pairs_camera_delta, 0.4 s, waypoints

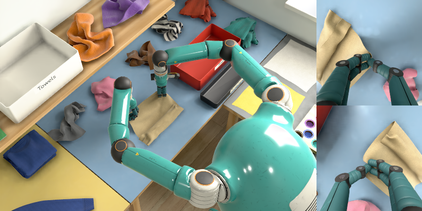R 16 -62 1937, 3 59 81, 6 80 -59, 0, tips 0 -4 142, 12 5 144, -12 7 145. L -134 49 1861, 4 56 83, -99 -8 11, 0, tips 0 5 143, 12 -6 145, -12 -7 145. Base. Camera 1614, -4 -57 -82

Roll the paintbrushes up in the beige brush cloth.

R: position x=+8 y=+0 z=-18 rotation rx=+1.4 ry=-3.8 rz=-2.3 thumb thumb_x=+0 thumb_y=+13 thumb_z=-7 index index_x=+0 index_y=-10 index_z=-5 middle middle_x=+0 middle_y=-13 middle_z=-6 | L: position x=+10 y=+1 z=-22 rotation rx=+1.5 ry=+0.3 rz=+3.3 thumb thumb_x=+0 thumb_y=-15 thumb_z=-9 index index_x=+0 index_y=+12 index_z=-6 middle middle_x=+0 middle_y=+13 middle_z=-6 | base forward=+0 left=+0 turn_left=+0.0
